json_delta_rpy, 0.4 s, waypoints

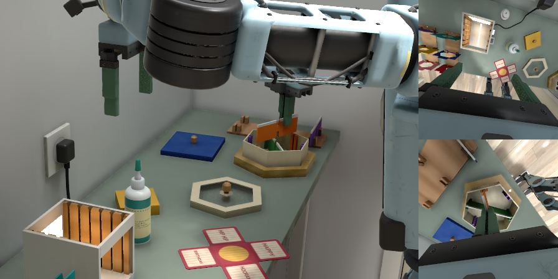R 338 -394 104, 0 0 -100, -86 50 0, 3. L 455 213 324, 0 0 -100, 0 -100 0, 110. Base. Camera 12 1142 661, 30 -88 -37, -94 -33 4

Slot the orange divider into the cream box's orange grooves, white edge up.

{"right": {"position": {"x": 1.6, "y": -1.5, "z": -4.5}, "grip": 0.00}, "left": {"position": {"x": 0.1, "y": 0.1, "z": -0.1}}, "base": {"forward": 0.0, "left": 0.1, "turn_left": 0.0}}
